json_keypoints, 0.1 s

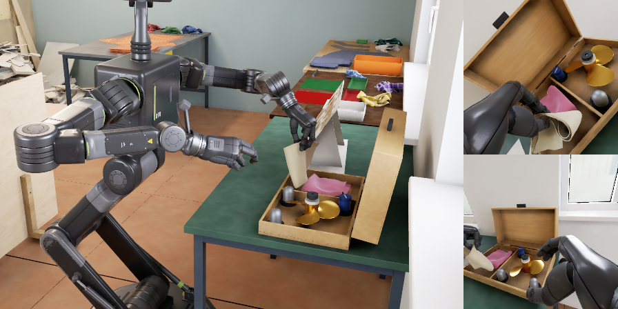R 401 -220 1041, 18 71 -68, 97 0 26, 60, tips 15 9 124, 24 84 125, 6 84 125, -10 40 66, -21 39 59. L 511 140 967, 6 -2 -100, -95 30 -7, 0, tips 15 -35 126, 24 -49 125, 7 -52 127, -10 -43 56, -22 -42 51. Base. Camera 773 -1472 1556, -28 89 -36, 95 31 2
{"right": {"points": [378.8, -304.9, 1122.8, 362.2, -220.0, 1030.6, 439.5, -219.9, 1051.5], "thumb": [14.8, 9.3, 124.4], "index": [23.7, 84.3, 125.3], "middle": [6.1, 84.3, 125.0], "ring": [-10.1, 40.4, 65.5], "little": [-21.3, 39.5, 59.2]}, "left": {"points": [503.5, 142.4, 1087.0, 501.5, 143.5, 966.6, 520.7, 137.4, 967.9], "thumb": [14.7, -35.2, 125.7], "index": [24.3, -48.9, 125.2], "middle": [6.6, -51.8, 126.6], "ring": [-10.1, -43.0, 56.0], "little": [-21.8, -42.0, 51.3]}, "base": [0.0, 0.0, 0.000]}

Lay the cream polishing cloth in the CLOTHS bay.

{"right": {"points": [378.8, -305.0, 1122.7, 362.5, -220.0, 1030.5, 439.5, -220.0, 1051.5], "thumb": [14.9, 9.7, 124.3], "middle": [6.0, 84.5, 125.0], "ring": [-10.2, 40.4, 65.6], "little": [-21.0, 39.5, 59.2]}, "left": {"points": [513.2, 144.6, 1079.7, 509.0, 145.2, 959.3, 528.1, 139.4, 960.3], "thumb": [16.9, -56.2, 118.6], "index": [21.4, -40.6, 122.4], "middle": [5.5, -42.2, 121.7], "ring": [-10.2, -43.2, 55.8], "little": [-21.4, -42.0, 51.3]}}
